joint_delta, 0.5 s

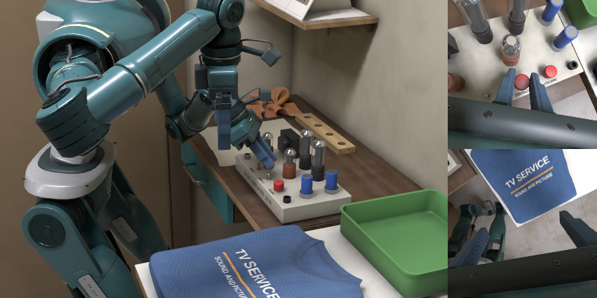R joints 103 76 -73 121 -70 113 -140, 330 -330 1119, 0 1 -100, 16 -99 -1, 110. L joints 18 8 -51 126 -8 -104 43, 399 29 893, 61 -6 -79, -11 -99 -1, 22. Torso joints 400. Base. Camera 457 -1409 1567, -10 91 -41, 99 11 -1

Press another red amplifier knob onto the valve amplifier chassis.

L482512493481492538510478 B500500500
